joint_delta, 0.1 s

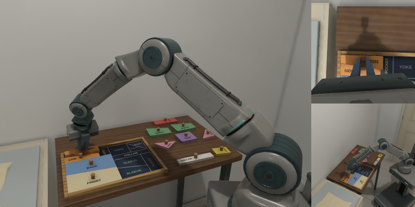R joints 32 50 7 80 -28 35 51, 636 -351 48, 18 -30 -94, -86 -51 0, 14. Torso joints 507. Base. Camera 340 449 554, 0 -93 -36, -100 -1 2

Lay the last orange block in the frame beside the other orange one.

R496507497496499497503487 B500500500
